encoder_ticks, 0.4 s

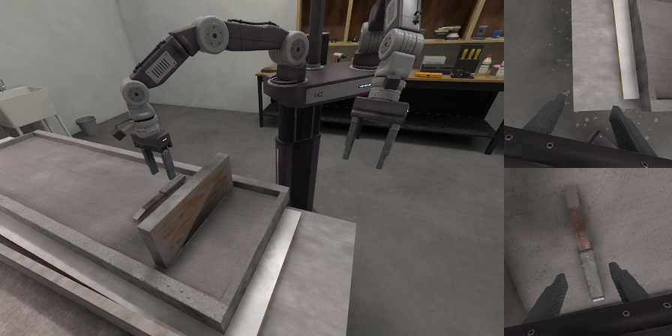R joints 80 70 52 0 57 -32, 152 -692 135, 0 0 -100, -73 -68 0, 66. L joints -39 50 80 19 27 -36, 471 -195 223, 22 -36 -91, -86 -51 0, 70. Torso joints 894. Camera 832 -608 540, -79 26 -56, 35 93 -7
2953,2850,2642,2046,2699,1681,66,1607,2619,2962,2266,2356,1636,70,894

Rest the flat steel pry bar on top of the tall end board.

2955,2883,2617,2045,2692,1676,66,1607,2619,2961,2265,2357,1637,70,894
